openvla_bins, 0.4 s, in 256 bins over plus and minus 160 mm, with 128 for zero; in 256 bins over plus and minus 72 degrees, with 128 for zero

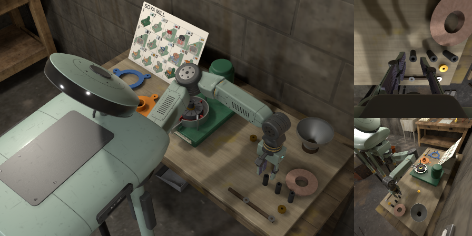R 328 195 1442, 5 69 72, 72 48 -51, 36. Base. Camera 1285, -5 -69 -72

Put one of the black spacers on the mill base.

129 137 137 128 128 128 0 128 128 128
